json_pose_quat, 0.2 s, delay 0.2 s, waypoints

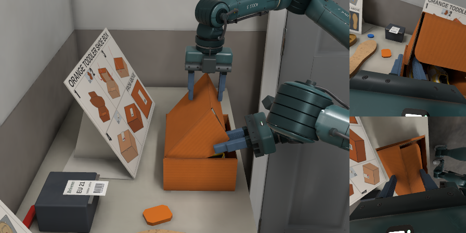R 499 -215 191, 3 1 -100, -100 -9 -3, 62. L 461 -85 130, 95 10 -30, 11 -99 1, 26. Base. Camera 476 757 655, 9 -87 -48, -99 -11 0
{"right": {"position": [0.499, -0.215, 0.191], "rotation": [0.015, -0.737, 0.675, -0.008], "gripper": 0.062}, "left": {"position": [0.461, -0.085, 0.130], "rotation": [0.027, -0.804, -0.046, -0.593], "gripper": 0.026}, "base": [0.000, 0.000, 0.000]}

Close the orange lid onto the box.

{"right": {"position": [0.491, -0.216, 0.181], "rotation": [0.047, -0.733, 0.677, -0.040]}, "left": {"position": [0.409, -0.071, 0.159], "rotation": [0.007, -0.817, -0.085, -0.570]}, "base": [0.000, 0.001, 0.000]}
